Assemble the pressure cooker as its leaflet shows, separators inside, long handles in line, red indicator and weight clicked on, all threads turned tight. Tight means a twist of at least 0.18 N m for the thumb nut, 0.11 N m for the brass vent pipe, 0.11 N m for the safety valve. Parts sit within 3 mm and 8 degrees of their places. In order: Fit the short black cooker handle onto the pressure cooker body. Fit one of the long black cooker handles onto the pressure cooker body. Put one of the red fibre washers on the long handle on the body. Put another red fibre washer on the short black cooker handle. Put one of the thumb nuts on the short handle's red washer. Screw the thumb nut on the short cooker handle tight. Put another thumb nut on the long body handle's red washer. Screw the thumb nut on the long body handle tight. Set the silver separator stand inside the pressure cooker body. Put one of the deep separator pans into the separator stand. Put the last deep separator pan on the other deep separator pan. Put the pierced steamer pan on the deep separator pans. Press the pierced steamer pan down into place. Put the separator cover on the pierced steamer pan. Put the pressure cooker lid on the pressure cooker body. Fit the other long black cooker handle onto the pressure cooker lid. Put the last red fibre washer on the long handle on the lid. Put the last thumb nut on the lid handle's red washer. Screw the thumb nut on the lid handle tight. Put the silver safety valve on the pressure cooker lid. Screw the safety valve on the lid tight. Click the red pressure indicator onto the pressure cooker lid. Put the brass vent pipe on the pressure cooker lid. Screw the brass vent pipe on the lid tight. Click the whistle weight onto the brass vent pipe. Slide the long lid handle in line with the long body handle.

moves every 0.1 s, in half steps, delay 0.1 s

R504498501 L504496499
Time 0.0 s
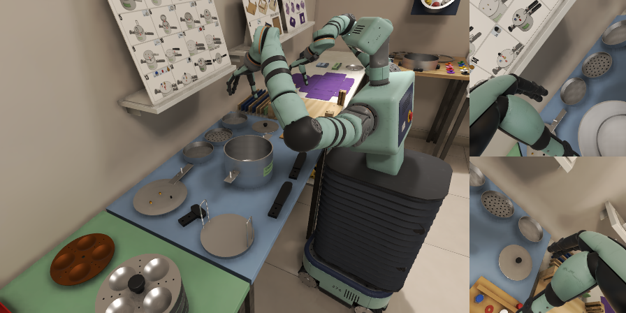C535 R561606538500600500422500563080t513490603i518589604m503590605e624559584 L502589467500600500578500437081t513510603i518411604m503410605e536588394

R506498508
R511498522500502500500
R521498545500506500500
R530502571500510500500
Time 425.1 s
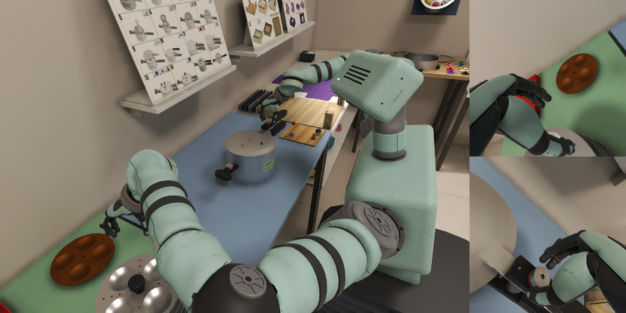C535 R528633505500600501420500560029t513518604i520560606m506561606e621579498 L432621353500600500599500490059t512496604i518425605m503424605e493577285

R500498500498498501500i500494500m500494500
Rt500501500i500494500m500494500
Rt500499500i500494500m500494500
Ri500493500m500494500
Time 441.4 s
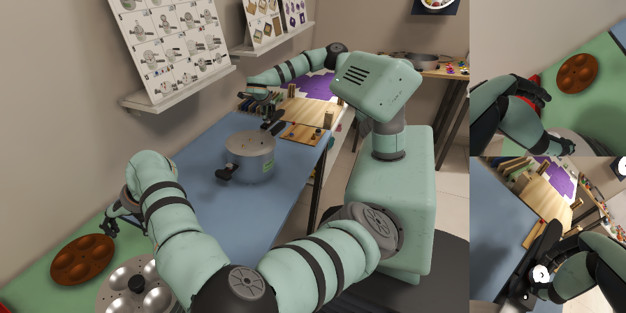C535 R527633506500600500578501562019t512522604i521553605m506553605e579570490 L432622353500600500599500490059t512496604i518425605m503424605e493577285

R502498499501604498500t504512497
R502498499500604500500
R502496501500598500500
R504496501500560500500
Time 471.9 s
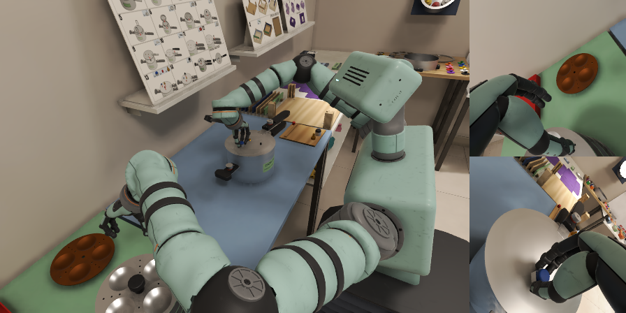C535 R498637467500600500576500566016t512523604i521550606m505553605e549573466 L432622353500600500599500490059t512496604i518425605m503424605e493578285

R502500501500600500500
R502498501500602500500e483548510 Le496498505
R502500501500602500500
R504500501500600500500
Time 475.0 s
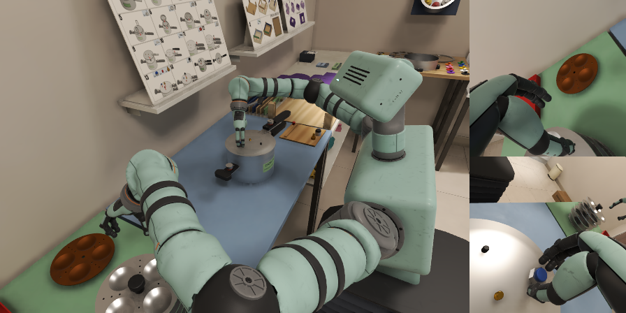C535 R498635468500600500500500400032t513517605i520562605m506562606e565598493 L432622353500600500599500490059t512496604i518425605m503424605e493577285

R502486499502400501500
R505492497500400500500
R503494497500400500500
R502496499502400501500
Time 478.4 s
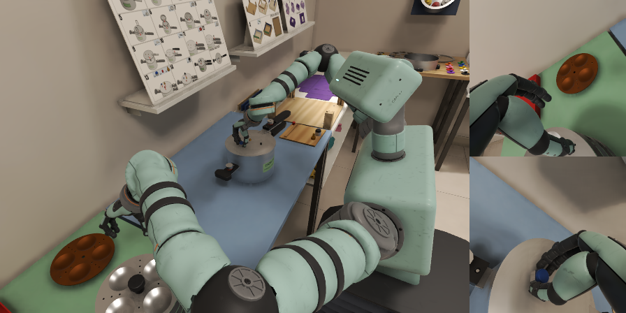C535 R498637467500600500442500582017t513522604i520551605m505551605e571567484 L432622353500600500599500490059t512496604i518425605m503424605e493577285

R502500501500598500500t501508499
R502500501501602498500t501509498i499495499m500496499
R504500499501602498500t502510498m500495499
R504498499500602500500t502510498m500494498
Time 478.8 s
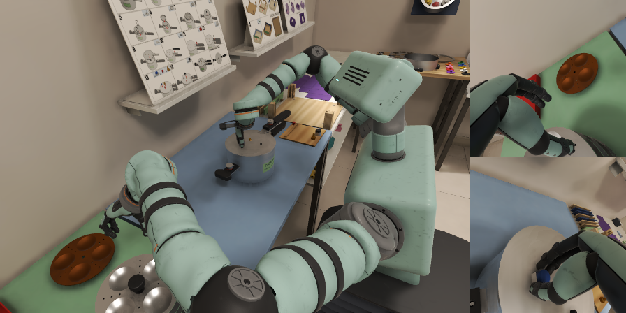C535 R498637468500600500513500599016t512522604i520550605m505552605e557567472 L432622353500600500599500490059t512496604i518425605m503424605e493577285

R504498499500602500500
R504500499500602500500
R502500499500600500500
R502500501501600498500
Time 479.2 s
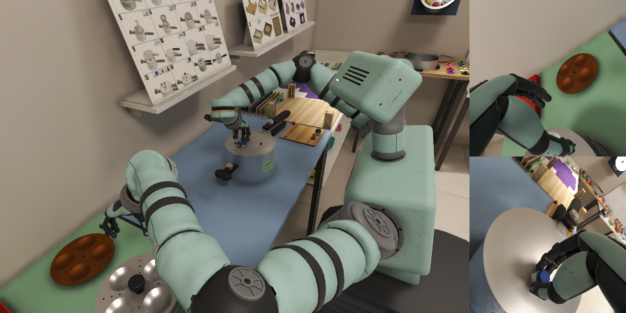C535 R498637468500600500584500554016t512523604i520550605m506552605e548573466 L432622353500600500599500490059t512496604i518425605m503424605e493577285

R502500501500602500500
R502498501500602500500
R504500501500600500500
R502500501500600500500e512550547
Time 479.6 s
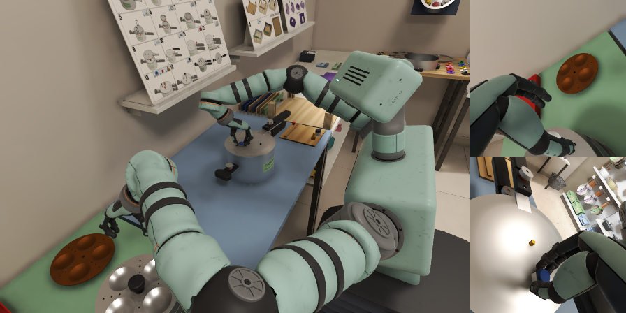C535 R498637467500600500599500488016t512523604i520551606m506553605e546581468 L432622353500600500599500490059t512496604i518425605m503424605e493577285

R502500501500602500500i499494498m499492497
R503500503500602500500
R503500503498602501500
R503500503498602501500
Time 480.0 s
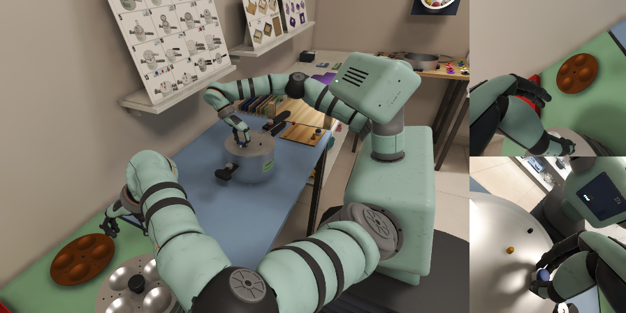C535 R498637467500600501563500422016t513523604i520551605m505553605e555591483 L432622353500600500599500490059t512496604i518425605m503424605e493578285

R503500503499602502500
R501498502499604502500
R501498502499604502500t500508498
R503496505498596501500
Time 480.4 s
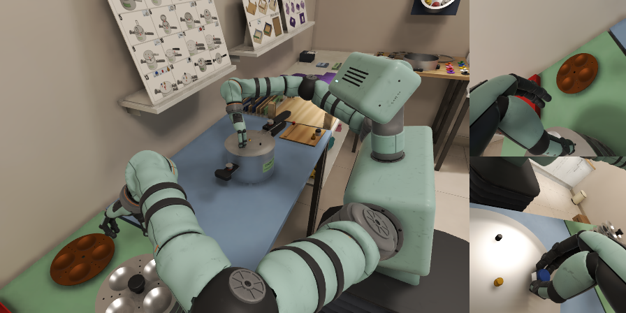C535 R498637467501600501490501401015t513523604i520550605m505552605e572598497 L432622352500600500599500490059t512496604i518425605m503424605e493578285

R503496505498560501500
hold
R501496502499504502500
hold
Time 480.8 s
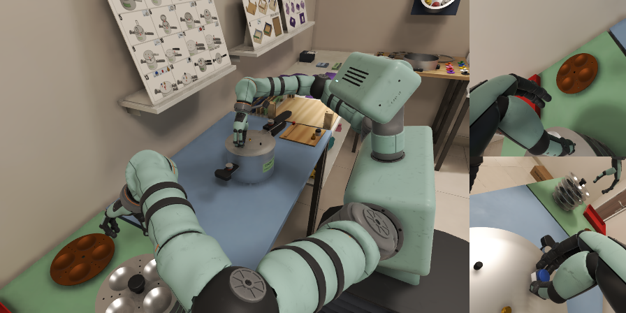C535 R498637467501600500455500411016t513523604i520550605m505552605e578598499 L432622353500600500599500490059t512496604i518425605m503424605e493578285

hold
hold
hold
hold
Rt500507498i500497499m500495498
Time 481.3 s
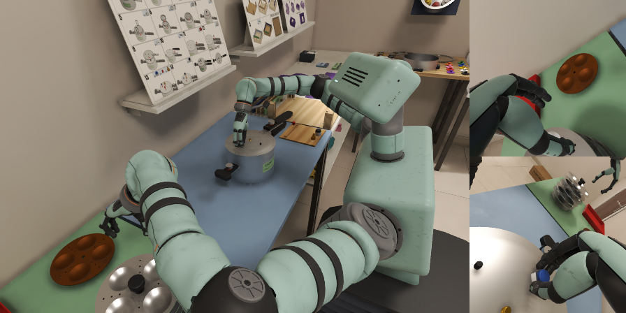C535 R498637467500600500455500411016t513523604i520550605m505552605e578598500 L432622353500600500599500490059t512496604i518425605m503424605e493578285

Rt500502499i500499499m500498499
Rt500499500i500501500m500501500
Rt500499500i500501500m500501500
Rt500498500i500502500m500502500
Rt500498500i500502500m500502500
Rt500498500i499502500
Rt501500500
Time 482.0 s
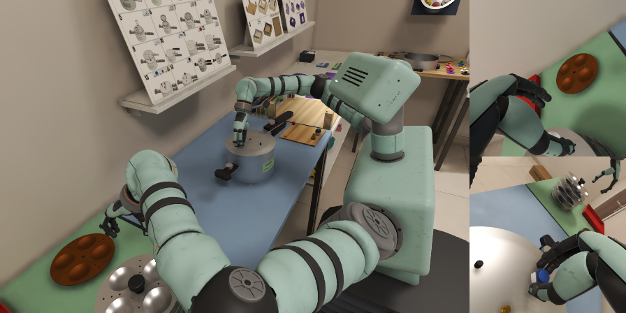C535 R498637467500600500455500411022t512520604i520553605m505555605e578598500 L432622353500600500599500490059t512496604i518425605m503424605e493578285

R502496499499494502500t500499500i500505500m500503500
R504490501500456500500t500496500i500509500m500507500
R504484501500418500500i501508500
R500482500499402502500t500497500
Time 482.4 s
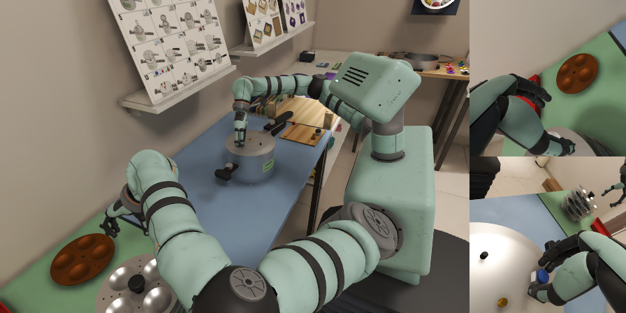C535 R498635468500600500495500400032t512517604i520561605m505561606e571597496 L432622353500600500599500490059t512496604i518425605m503424605e493578285

R501482498502398501500
R501486498502398501500
R501490498500398500500
R503494497500398500500
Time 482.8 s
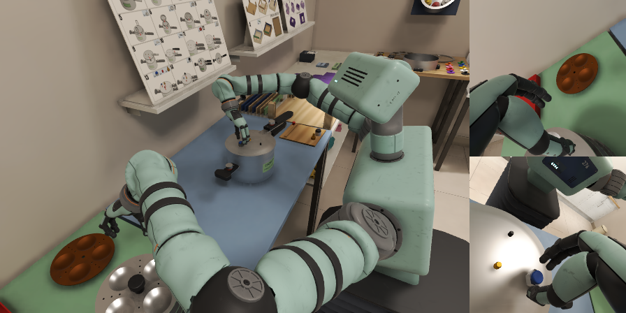C535 R498633468500600499559500420034t513516604i520562605m505562606e554589482 L432622353500600500599500490059t512496604i518425605m503424605e493578285

R503496497502398501500
R502496499502398501500
R504496499502396501500
R506496502502396501500
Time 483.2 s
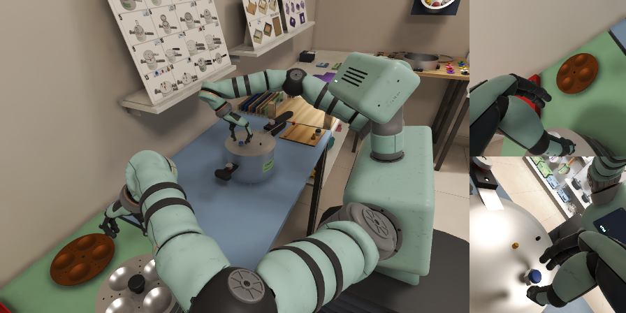C535 R498633468500600499599500485034t513516604i520562605m505562606e546579467 L432622352500600500599500490059t512496604i518425605m503424605e493578285

R506496502502398501500
R504498501502398501500
R504498501502398501500
R504496499499398502500
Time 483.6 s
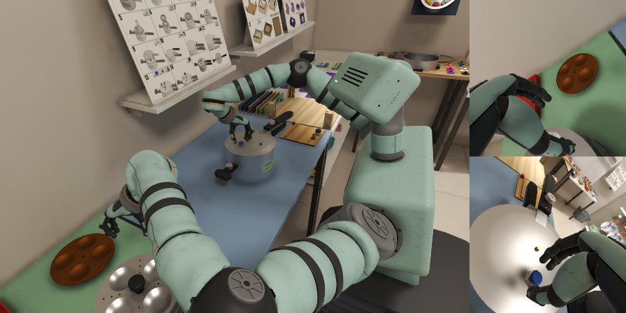C535 R498633468500600500580500560034t513516604i520562605m505562606e549571465 L432622353500600500599500490059t512496604i518425605m503424605e493578285

R504496501499400502500
R502496501500400500500
R502498501500400500500e544490543
R502504501499400502500
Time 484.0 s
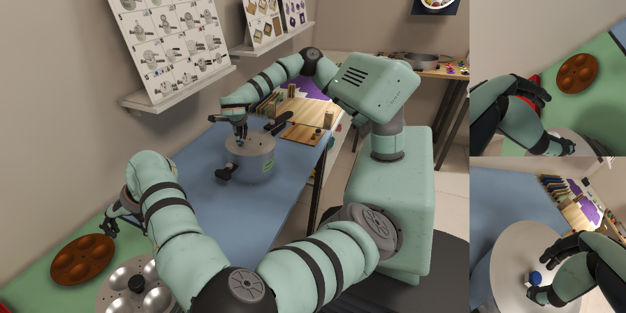C535 R497633468501600500514500599034t513516604i520562605m505562606e559566472 L432622352500600500599500490059t512496604i518425605m503424605e493578285

R504512501499400502500
R504516501498400501500
R502512501498408501500t500503500i500497500m500497500
R504506501499444502500t500505500i500495500m500494500
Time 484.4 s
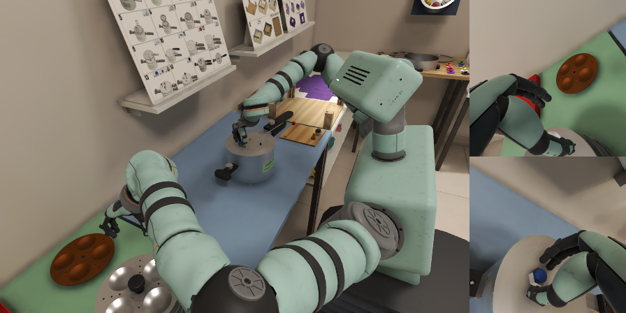C535 R497636467500600500442500582033t513516604i520562605m505562606e572568485 L432622353500600500599500490059t512496604i518425605m503424605e493577285

Ri500495500
R502498501498498499500t500504500i500495500m500494500
Rt500504500i500495500m500494500
Ri500495500m500494500
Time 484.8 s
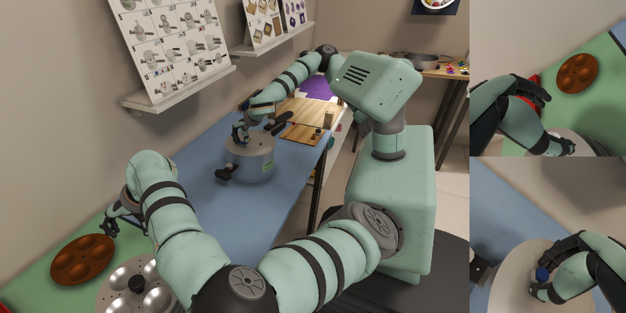C535 R497637467500600500435500576021t513521604i520556605m505555606e574569486 L432622353500600500599500490059t512496604i518425605m503424605e493577285

Rt500504500i500494500m500499499
Rt500499500i500496500m500500499
Rt500504499i499498499m500496498
Rt501508498i499496498m500494498
R504498501500508500500t501509498
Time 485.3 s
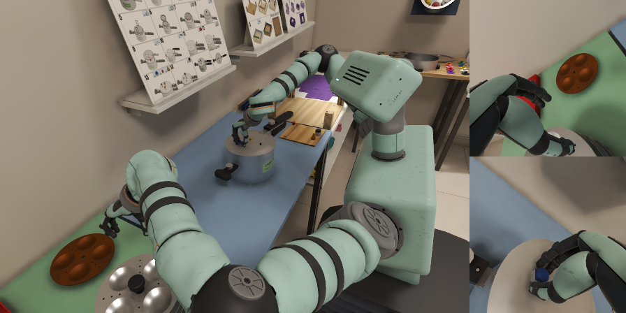C535 R498637467500600500436500577018t513522604i520553605m505553605e574569486 L432622353500600500599500490059t512496604i518425605m503424605e493577285

R504500501500544500500t501509498m500495499
R502500501500582500500i499496499
R502500501500598500500t501509498
R502500501502602499500t501511498i499495499
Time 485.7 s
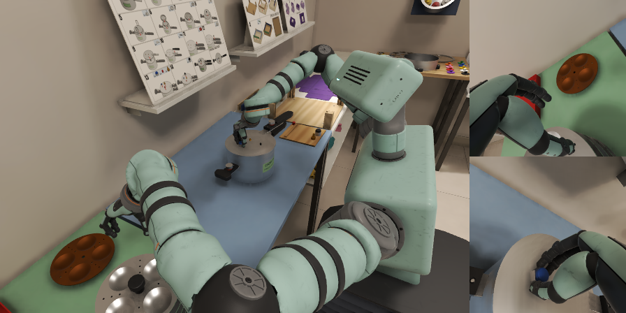C535 R498637468500600499473501596017t512523604i520552605m505552605e564567479 L432622353500600500599500490059t512496604i518425605m503424605e493577285

R502500501502602499500t502512497m500495498
R502500501500602500500t502513497
R504500501500602500500m500494498
R502500501500602500500t503512497i499495498
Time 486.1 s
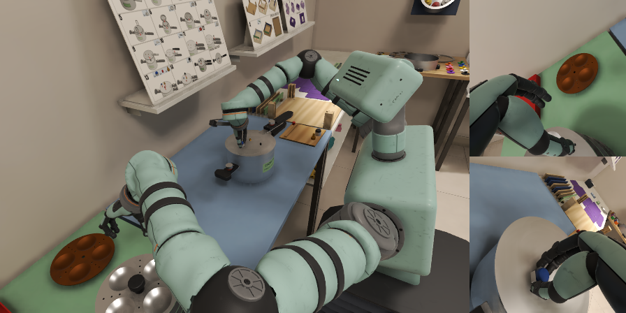C535 R498637468500600499549501587016t511523604i520552605m506552605e552570469 L432622352500600500599500490059t512496604i518425605m503424605e493577285

R502500501500602500500
R504500501500602500500
R504500501500600500500
R502498501500600500500
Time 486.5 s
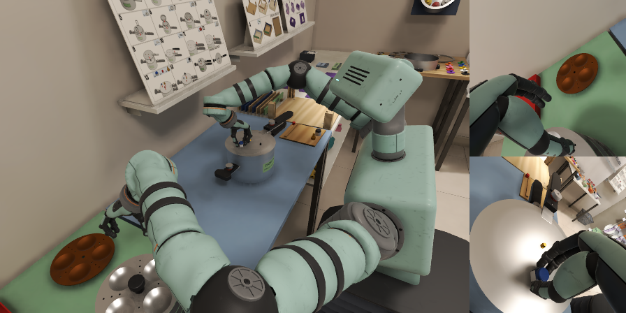C535 R498637468500600500596500528016t512524604i520553605m506552606e546577466 L432622353500600500599500490059t512496604i518425605m503424605e493577285

R504498501500602500500e494548528
R504500501500602500500
R506500502498602499500
R506500502498602499500
